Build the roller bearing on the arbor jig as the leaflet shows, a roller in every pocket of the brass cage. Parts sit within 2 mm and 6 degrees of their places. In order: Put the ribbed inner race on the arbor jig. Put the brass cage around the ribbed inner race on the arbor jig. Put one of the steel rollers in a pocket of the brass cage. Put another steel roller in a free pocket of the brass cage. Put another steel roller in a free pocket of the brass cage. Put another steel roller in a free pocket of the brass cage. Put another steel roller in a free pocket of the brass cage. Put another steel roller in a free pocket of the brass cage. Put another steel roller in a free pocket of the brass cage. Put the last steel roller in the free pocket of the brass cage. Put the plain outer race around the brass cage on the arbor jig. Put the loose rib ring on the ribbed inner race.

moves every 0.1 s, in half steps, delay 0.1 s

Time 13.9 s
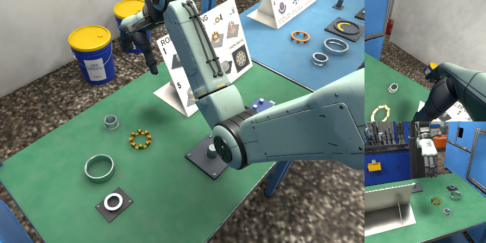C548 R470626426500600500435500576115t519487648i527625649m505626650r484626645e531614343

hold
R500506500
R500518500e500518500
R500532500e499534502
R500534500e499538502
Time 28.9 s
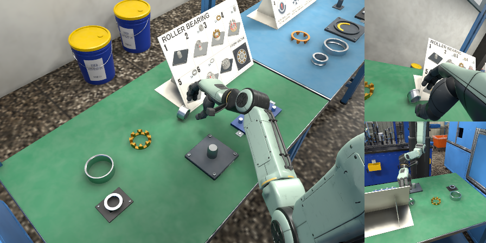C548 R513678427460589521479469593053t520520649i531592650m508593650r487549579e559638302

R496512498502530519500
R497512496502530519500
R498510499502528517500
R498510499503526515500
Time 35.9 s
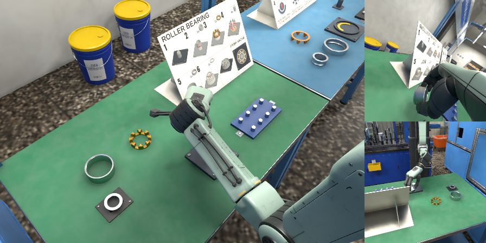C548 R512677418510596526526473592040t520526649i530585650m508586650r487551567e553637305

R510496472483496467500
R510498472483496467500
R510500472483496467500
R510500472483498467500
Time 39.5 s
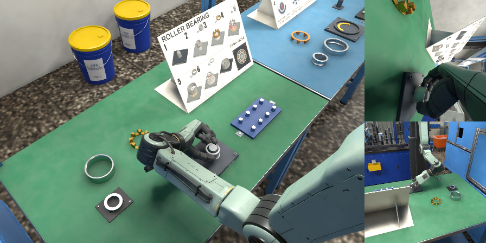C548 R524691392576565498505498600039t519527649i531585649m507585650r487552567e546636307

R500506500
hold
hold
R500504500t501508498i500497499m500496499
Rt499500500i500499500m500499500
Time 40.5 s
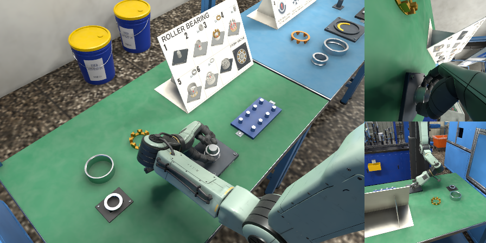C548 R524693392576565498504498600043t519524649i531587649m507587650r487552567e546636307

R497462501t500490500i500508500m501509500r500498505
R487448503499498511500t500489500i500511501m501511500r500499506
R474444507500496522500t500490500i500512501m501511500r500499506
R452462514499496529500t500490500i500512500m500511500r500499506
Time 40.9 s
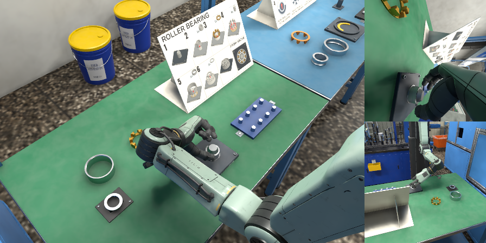C548 R523685392574568498504498600060t519516649i531595650m508595650r487550571e547636306

R432486519497496532500t500490500i499512500m500511500r500499505
R424496521499494533500t500491500i499509500m500509500r500498505
R423498523499494533500i500504500r500499503
R424498521498494535500
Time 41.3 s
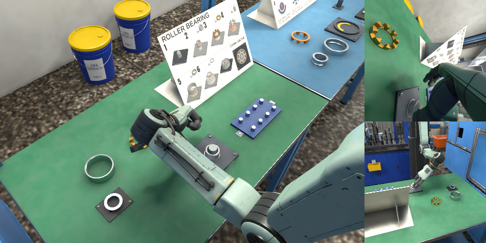C548 R509681396556583500500500600086t519504649i531610650m508609650r487549578e545636309

R425498520498494535500
R426498520500496536500
R425498522500496536500
R424500521498494535500
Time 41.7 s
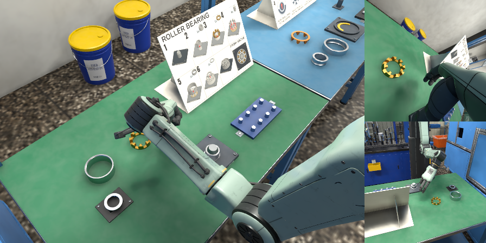C548 R491681401532595501496501600091t519501649i531611650m508611650r487548580e541634313

R426500520498494535500
R432502519499494533500
R437504517500496530500
R452510514500498518500
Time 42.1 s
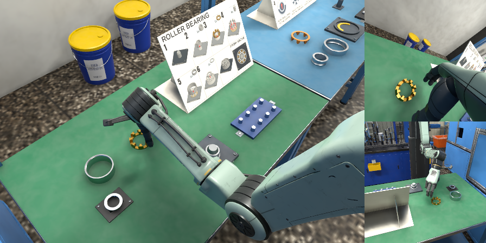C548 R473681405508600500491501600091t519501649i531611650m508611650r487548580e538633317

R467514508
R482510504
R497504501502500501500
hold
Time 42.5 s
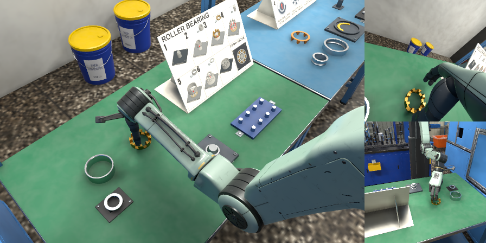C548 R465683407500600499490501599091t519501649i531611650m508611650r487548580e535632319

hold
hold
hold
hold
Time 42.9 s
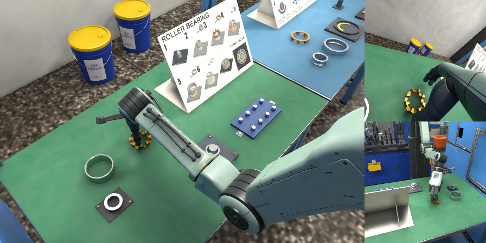C548 R465683407500600500490500599091t519501649i531611650m508611650r487548580e535632319

hold
R499516502500496500500
R498534504500492500500
R501548503500492500500
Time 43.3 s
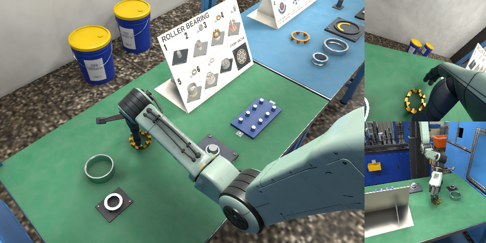C548 R465686408500600500488500599091t519501649i531611650m508611650r487548580e535632319

R500552500500494500500
R500544500
R500530500
R500516500
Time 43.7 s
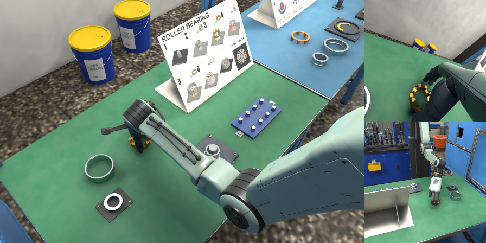C548 R465695408500600500484500599091t519501649i531611650m508611650r487548580e535632319

hold
hold
hold
Rt500503500i500497500m500496500
Rt500504500i500496500m500495500
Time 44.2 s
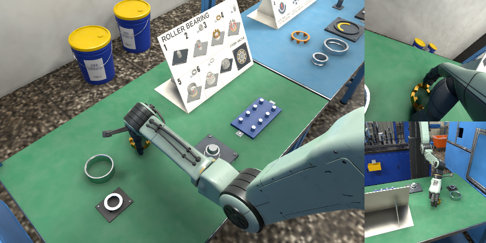C548 R465697408500600500484500599090t519501649i531611650m508611650r487548580e535632319

Rt500505500i500496500m500495500
Rt500504500i500496500m500495500
Rt500504500i500496500m500495500
Rt500504500i500495500m500495500
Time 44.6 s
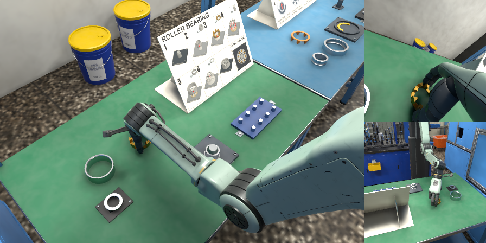C548 R465697408500600500484500599079t519506649i531605650m508604650r487548580e535632319

Rt500504500i500495500m500495500
Rt500504500i500495500m500495500
Rt500504500i500495500m500499500
Rt500499500i500495500m500501500
Ri500499500
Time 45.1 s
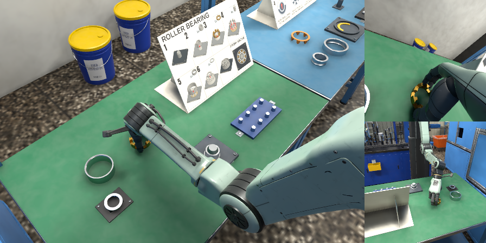C548 R465697408500600500484500599071t519509649i531598650m508601650r487548580e535632319

Rt500505500i499499500m500497500r500500499
Rt501511500i499496500m500494500r500500497
Rt501514499i499494499m500493499r500500496
hold
Rt500514499i500493499m500492498r500500497
Rm500492499r500500497
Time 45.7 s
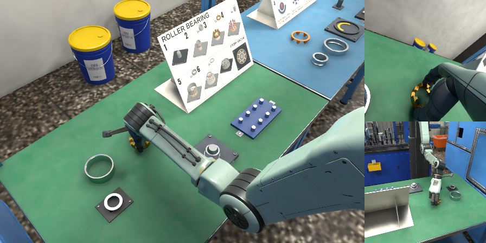C548 R465697408500600500484500599067t520512649i531597650m508599650r487548576e535632319

Rr500500497
Ri499495500r500501497
Rr500501497
hold
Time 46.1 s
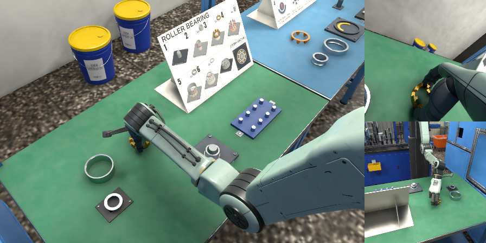C548 R465697408500600500484500599066t520512649i531595650m508599650r487549572e535632319

Rr500501497
R500492500
R500480500
R503464499500498500500r500502498
